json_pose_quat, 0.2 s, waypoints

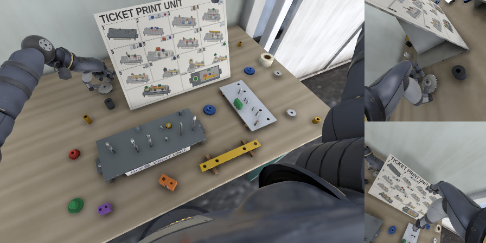R 511 -250 1210, 0 0 -100, 100 0 0, 96, tips 15 -12 123, 21 106 124, 4 106 125, -13 107 122, -28 104 102. L 684 43 871, 0 0 -100, -26 97 0, 17, tips 17 -25 106, 17 -69 107, 6 -43 74, -10 -40 66, -21 -39 60. Base. Head -25 57. Camera 125 -29 1369, 49 -23 -84, -42 -91 0
{"right": {"position": [0.511, -0.250, 1.210], "rotation": [0.000, -0.707, -0.707, 0.001], "gripper": 0.096, "thumb": [0.015, -0.012, 0.123], "index": [0.021, 0.106, 0.124], "middle": [0.004, 0.106, 0.125], "ring": [-0.013, 0.107, 0.122], "little": [-0.028, 0.104, 0.102]}, "left": {"position": [0.684, 0.043, 0.871], "rotation": [0.002, 0.132, -0.991, 0.001], "gripper": 0.017, "thumb": [0.017, -0.025, 0.106], "index": [0.017, -0.069, 0.107], "middle": [0.006, -0.043, 0.074], "ring": [-0.010, -0.040, 0.066], "little": [-0.021, -0.039, 0.060]}, "base": [0.000, 0.000, 0.000], "head": [-0.430, 0.998]}

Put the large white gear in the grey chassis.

{"left": {"position": [0.684, 0.043, 0.867], "rotation": [-0.001, 0.119, -0.993, 0.003], "middle": [0.006, -0.044, 0.074]}}
